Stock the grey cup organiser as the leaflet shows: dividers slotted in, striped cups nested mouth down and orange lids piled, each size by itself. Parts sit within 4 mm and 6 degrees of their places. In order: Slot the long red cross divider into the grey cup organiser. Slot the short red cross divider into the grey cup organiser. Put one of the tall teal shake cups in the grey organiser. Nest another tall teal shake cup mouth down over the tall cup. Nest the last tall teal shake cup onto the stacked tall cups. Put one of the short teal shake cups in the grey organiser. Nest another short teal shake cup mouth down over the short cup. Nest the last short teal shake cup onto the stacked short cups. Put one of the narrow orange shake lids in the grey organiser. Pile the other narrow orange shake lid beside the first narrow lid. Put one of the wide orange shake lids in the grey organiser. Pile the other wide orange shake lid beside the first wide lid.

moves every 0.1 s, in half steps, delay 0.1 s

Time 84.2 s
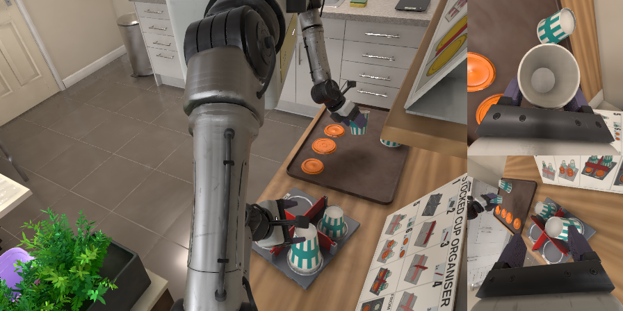C541 R519670378568558544510553416074e484605285 L590697504566575489538455419064e548597555

R530498545535514507500e519534523 L450474428464510497500
R532500545536514505500 L452474430463508499500
R532500545536512505500 L450474429461508498500
R530500545535512507500 L449474431462508496500
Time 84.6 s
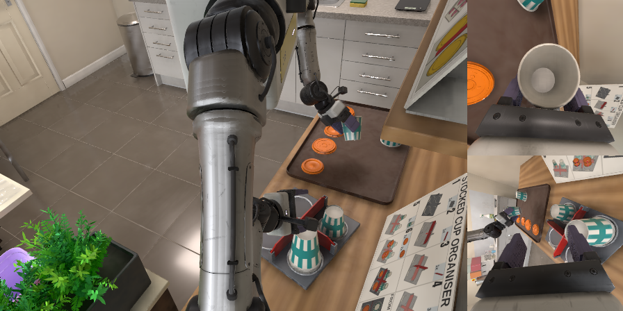C541 R526670387570549552499573431074e487612290 L579692489566567467533434432064e544598556

R528500542535514507500 L449474431462510496500e485518492
R530498543536514505500 L452472428461510498500
R530498545536514505500 L452472430463508499500
R532500545536514505500 L447472431463508499500
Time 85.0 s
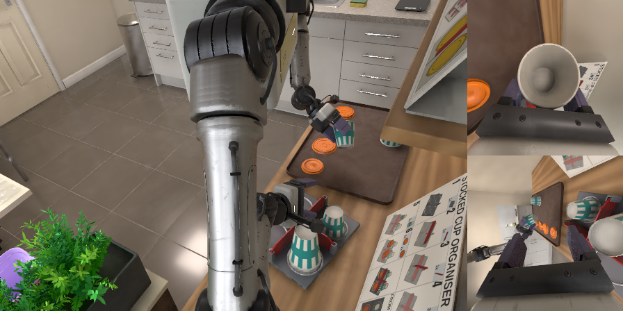C541 R532670397573538556490588453074e489619296 L569686474564554446527417451064e540602555

R531500547535514507500e517538539 L447470431462508496500
R532500552533512506500 L450468429462508496500
R535502565532512504500 L448470427464508497500
R534504577530512505500 L444468428463508499500
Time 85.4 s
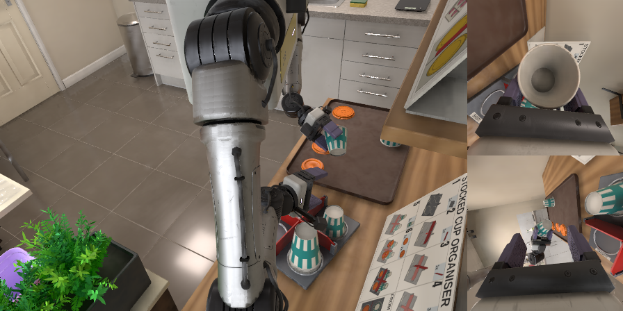C541 R539670407577527557483596478074e491627305 L559680459562536430524407473064e536608551

R525504570520508503500 L444468428463508499500
R516502551510504502500 L449470431466508497500
R506502526 L457476442472506497500
L467482459480506499500
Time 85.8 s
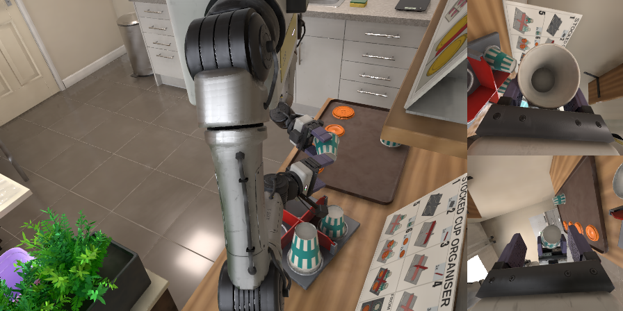C541 R544670421580520556480598494074e494636318 L548674445558515420522402497064e533617545

L485490480490504499500
L496496493496502499500
L500500500
hold
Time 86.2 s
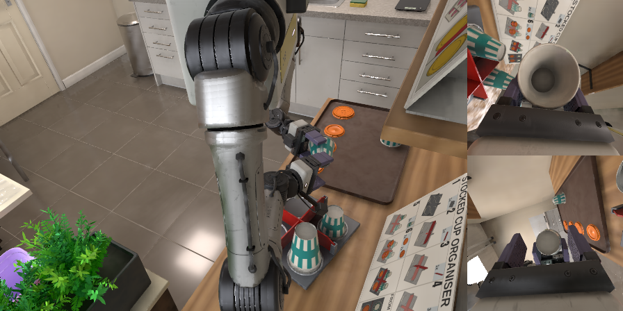C541 R544671422580521556479598494074e494636319 L543671439556507418521402506064e532620542

hold
R508504517502500499500e515506514
R514508534504500499500
R517508546504500499500
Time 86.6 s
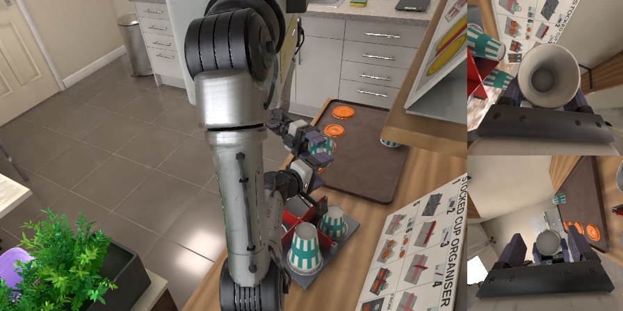C541 R544671423580520556479598494074e495637320 L543671439556507418521402506064e532620542

R516506543
R513504538
R510504534
R505502520
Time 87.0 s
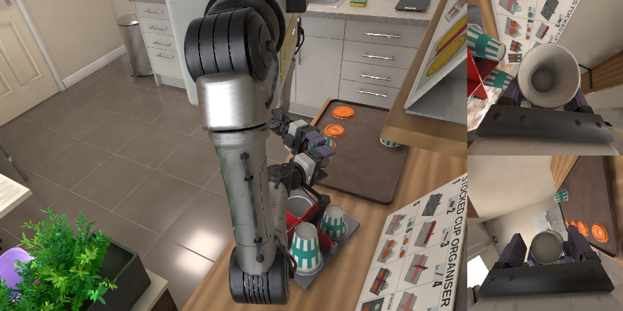C541 R548672431580519557480598496074e497640328 L543671439556507418521402506064e532620542

hold
hold
R500500500500500500481
hold
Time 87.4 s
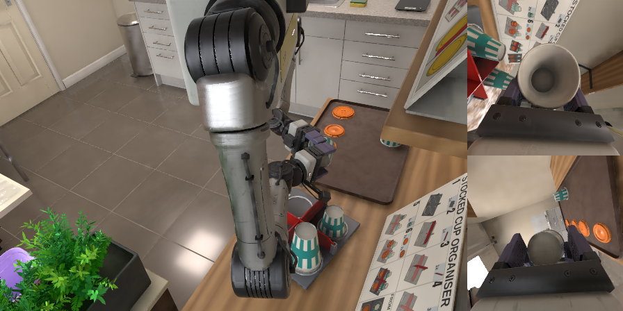C541 R548672434580519557480598496074e498641330 L543671439556507418521402506064e532620542

hold
hold
hold
hold
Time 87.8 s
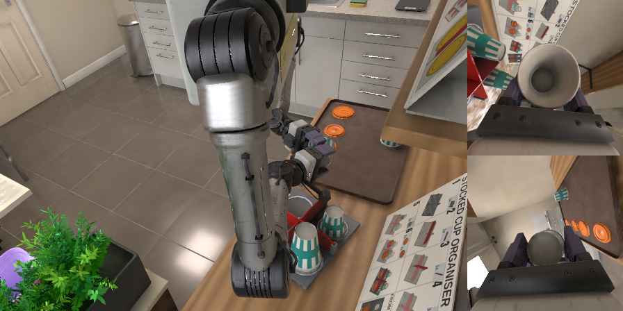C541 R548672434580519557480598496058e498641331 L543671439556507418521402506064e532620542

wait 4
L500500500500500500519
hold
hold
hold
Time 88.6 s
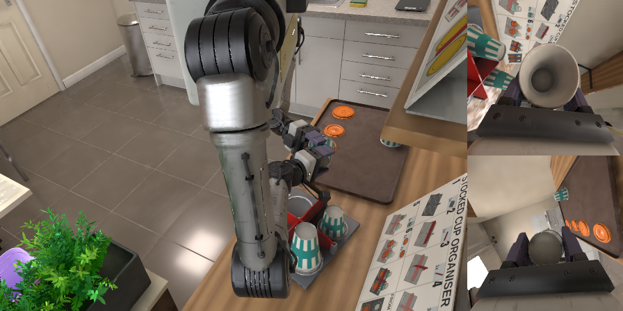C541 R548672434580519557480598496055e498641331 L543671439556507418521402506065e532620542

hold
hold
L493500511
L480498530
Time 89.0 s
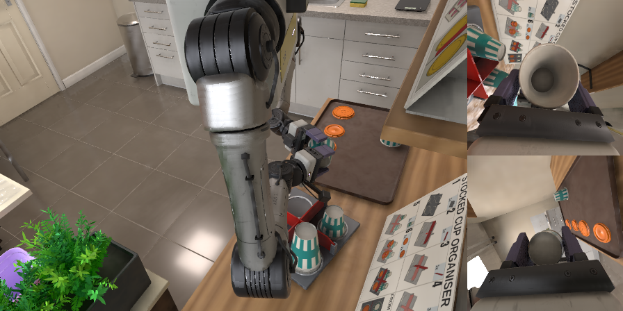C541 R548672434580519557480598496055e498641331 L543671439556507418521402506083e532620542

L478500552504498499500
L492504570513498499500
R500502498496498499500 L521510571523498498490
R503502495488498499500 L554518563533496498500
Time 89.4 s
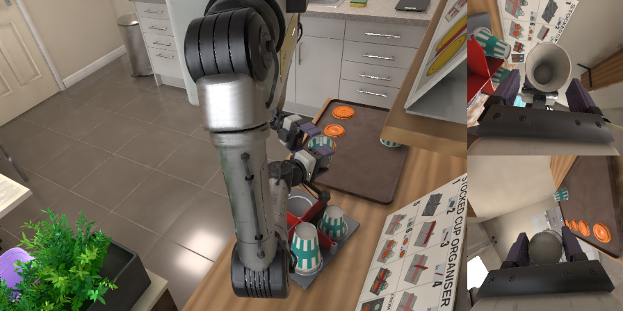C541 R548672434580519557480598496055e498641331 L540672448557510418520402502083e531615547

R505504487479496501500 L572522549538494497500e530460526
R505506481468494502500 L577522546538496497500e530464522
R505508479463494501500 L577522546538496497500e524466519
R505508479461494500500 L575522548540494498500e521468516
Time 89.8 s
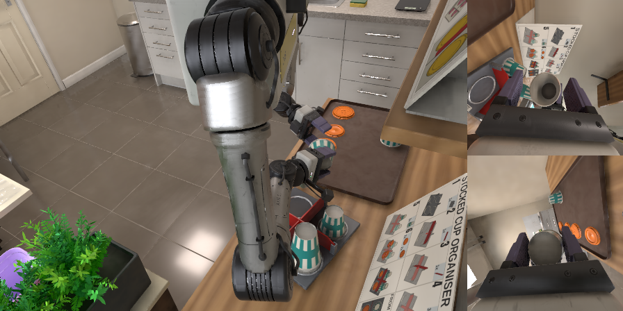C541 R549673432579527556480596482055e499640328 L553676460559529425519404478073e536606553

R505508481463494501500 L573522545540494496500
R505508479461494500500e532492488 L574522543540496496500
R505508479461494500500 L571520545540496498500
R505508479460494502500 L571520547540494498500
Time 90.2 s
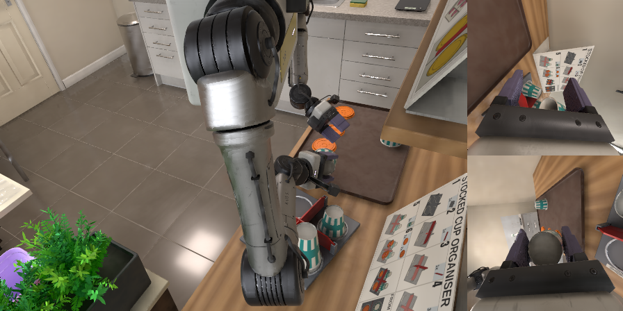C541 R550675427576542549481587455055e504639325 L569680470563547438518414453073e541600556

R505508479460494502500 L569520544540494498500
R505508479461494500500 L569520546540496498500
R505508479463494501500 L571518547540496498500
R505506479463494501500 L571518547540494496500
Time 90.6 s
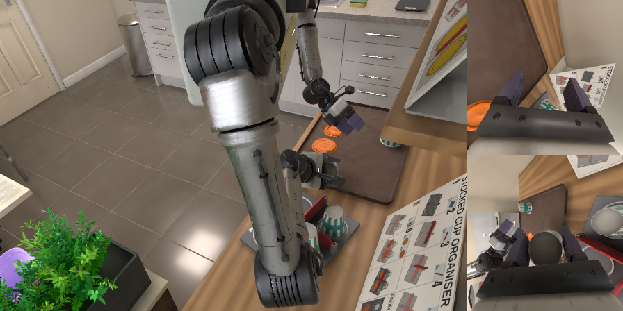C541 R551677423574555539483571432055e509637325 L583684479565561456519430431073e546597556

R506506477460494502500 L571518547540494496500
R504506476460494502500e530496505 L571518547540496498500
R506506477461494500500 L572518549540496498500
R506504477461494500500 L573518547540494498500
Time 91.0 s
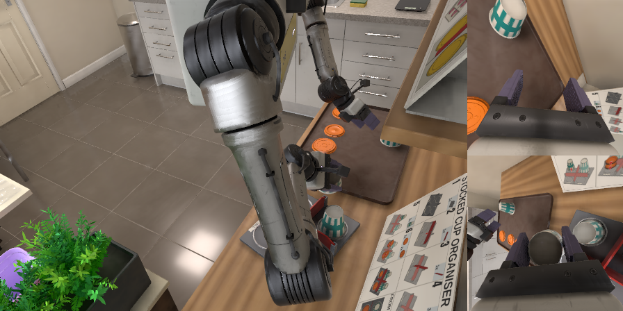C541 R552678418572565525486549414055e514637326 L598688489568570477520452415073e551597554

R506506477462494503500 L573518547540494498500
R506506477462494503500 L574516550540496498500
R506508477463494501500 L576516550538496497500
R505510479465494499500 L574518550536494497500
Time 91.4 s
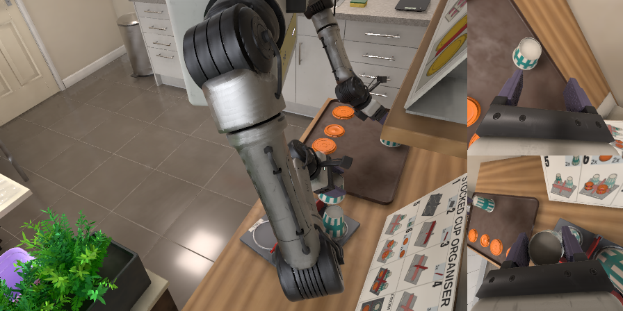C541 R554679413571570510490524403055e518636328 L613692500569572499522477405073e558599551

R504514483471496501500 L562522540532496498500
R504516484479496501500 L543526527521498497500
R501514490487498501500 L521522514513498499500
R499508496 L507512506
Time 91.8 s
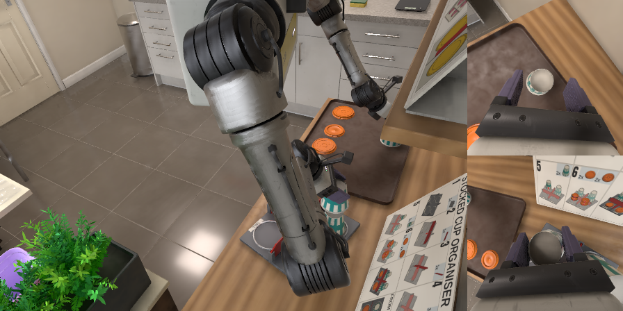C541 R555682409571571498494503400055e521636330 L626696508570569516525498403073e562603545

R500502500
R501500502500500500500
R500500500
hold
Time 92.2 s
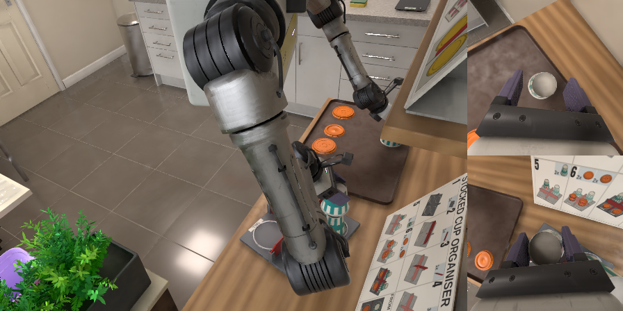C541 R555683409571571496494500400055e521637330 L627698509570569519525500403073e563605544

R500512500
R502534500501500504500
R502556500
R502570500
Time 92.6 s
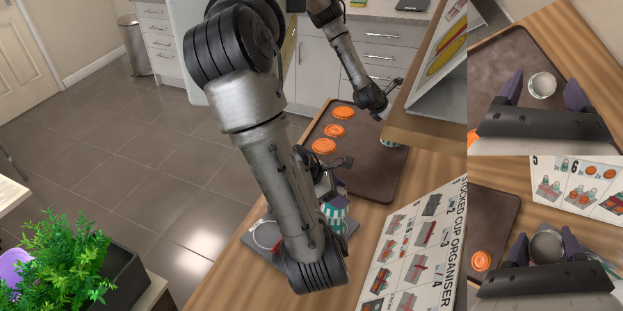C541 R555689409569572496494500400055e520637331 L627698509570569519525500403073e563605544

R498568500e498506518
R498552500
R502536499
R500530500
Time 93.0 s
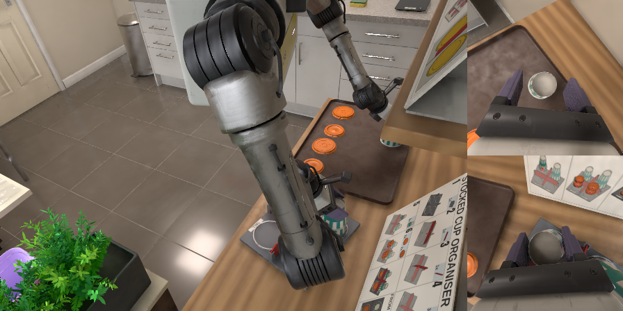C541 R555700409569572496494500400055e520638334 L627698509570569519525500403073e563604544

R498522500500500500519
hold
hold
hold
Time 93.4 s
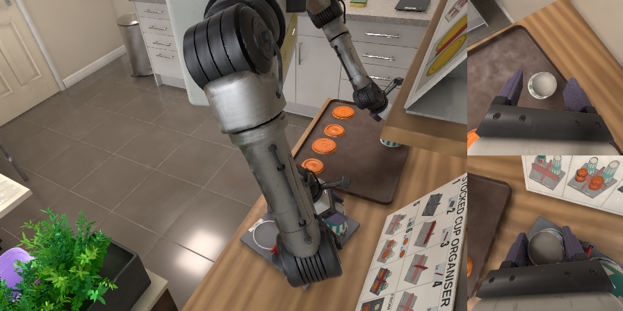C541 R555703409569572496494500400061e519639335 L627698509570569519525500403073e563605544

R500500500
hold
hold
hold
R496492501 L502510500
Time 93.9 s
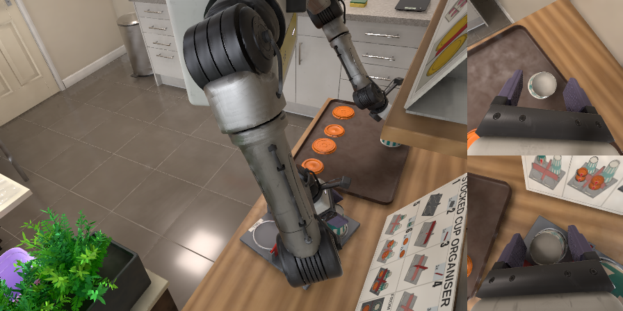C541 R555703409569572496494500400074e519639335 L627698509570569519525500403073e563605544

R494484500 L506522500
R487474501 L509536498e510520478
R485466500 L513542499
R483464502 L512540501
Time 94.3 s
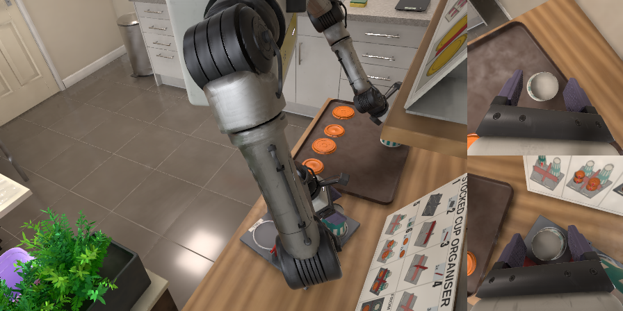C541 R553699409569572496494500400074e519639334 L628703509570569519525500403073e564607541

R485466500 L510534502
R487474501 L506526501
R492482500 L506520501
hold
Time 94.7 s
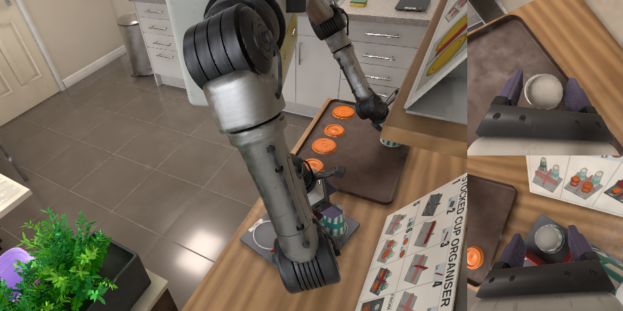C541 R550693409569572496494500400074e518638332 L631710509570569519525500403073e565613536

hold
L500500500
L500502500500500500485
L500502500
hold
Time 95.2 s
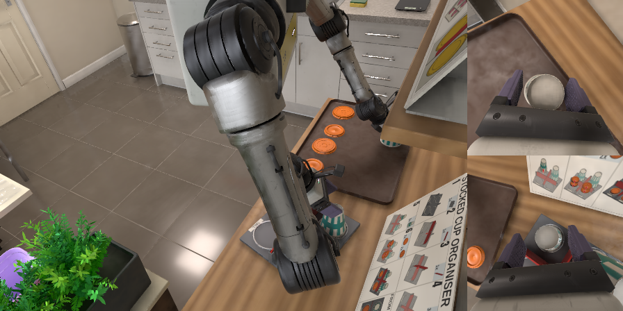C541 R550693409569572496494500400074e517638332 L631711509570569519525500403073e565613535

hold
hold
hold
hold
hold
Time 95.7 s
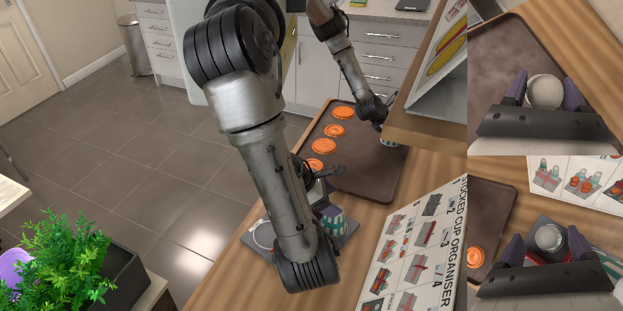C541 R550693409569572496494500400074e517638332 L631711509570569519525500403058e565613535

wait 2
R492484490500498500504 L500478498
R481466479500496500500 L496454493500502500500
R465452460500492500500 L480440472500508498500
R454446445500488500500 L460442447500516500500
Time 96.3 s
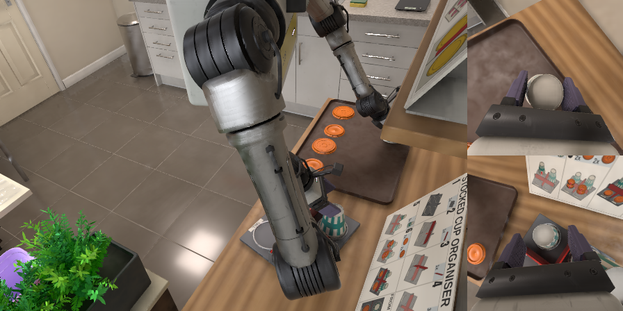C541 R547688406569572498496500400074e517637329 L630705508571569518524500403058e565610538

R443450430498486500500e479462418 L443452426500520500500
R440460427499486498500e474456415 L437462416498522500500
R437474424500484498500e466452415 L436474411498522500500
R433484421500484498500e458446415 L434480411500524500500
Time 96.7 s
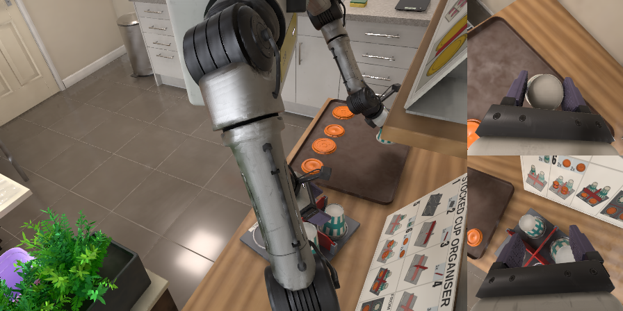C541 R534678390570572506508500400078e510627308 L617694491573568506509500400058e563606543

R434492419500484500500e455440418 L432484409500524500500
R431494421500484500500e437434422 L432484411500524500500
R431496421500484500500e424430425 L430486410500524500500
R431494421500484498500e416424431 L432486409500524500500
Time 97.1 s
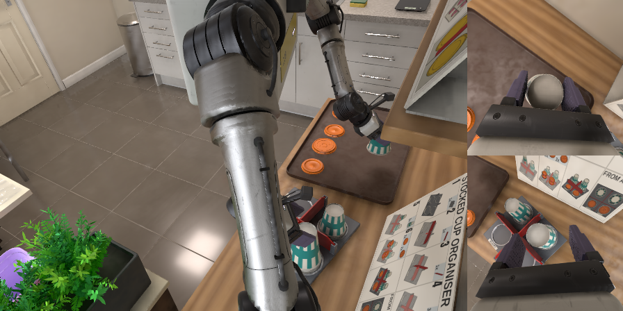C541 R522677376569572513518500402078e503618296 L605691474573569495494500400058e562609541

R435494424500484498500e420418441 L432484409500524500500
R436496426500484498500e426418450 L434484411500524500500
R449498442500488500500e440434466 L432484411498524500500
R465498460500492500500 L432484411498524500500
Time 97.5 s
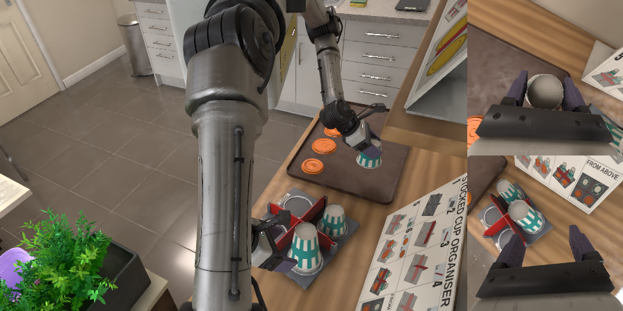C541 R509676360568571520529500404078e486601283 L591688456571569483476500403058e561615535

R484498482500496500500 L431484412500524500500
L431486412500526500500
L432484411500526500500e499536448
L432484411500524500500e500536442
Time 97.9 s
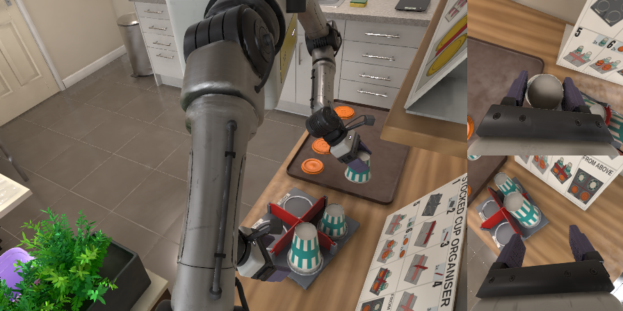C541 R505675356567571522531500405078e481595280 L577685437567568470460500409058e560623527

L432484411500524500500e497538439
L429484412500524500500e493538438
L431484414500522500500e492536434
L436486418500522500500
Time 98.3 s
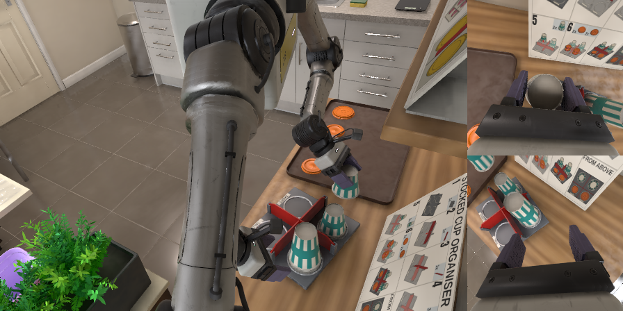C541 R506675357567571522531500405078e481595280 L562682419561568460444500417058e559631515

L452502438500516500500
R500500500 L471514462500510500500
L486514484
hold
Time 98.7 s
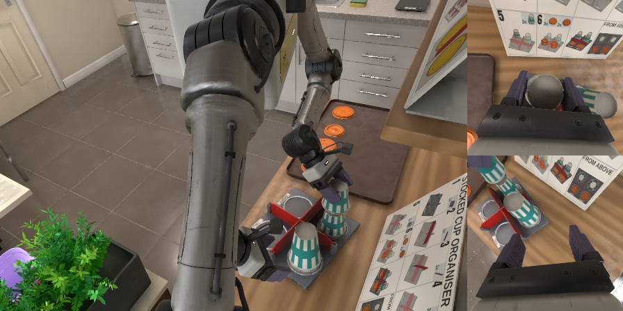C541 R505675356567571522531500405078e481595280 L554682407557568454437500423058e557636504

L500500500
hold
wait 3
L502522500500502502500
L502546500
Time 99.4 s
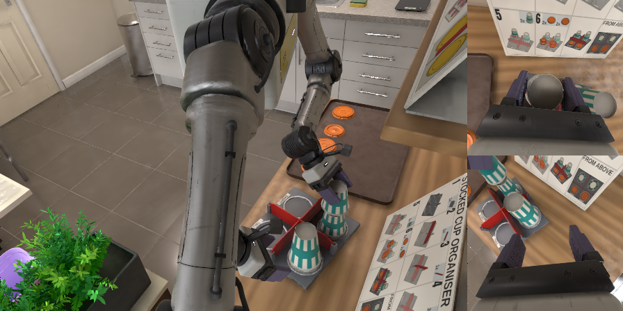C541 R506675356567571522531500405078e481595280 L554683407556568454436500423058e557637503

L500566500
L498572500
L498560500
L500542500
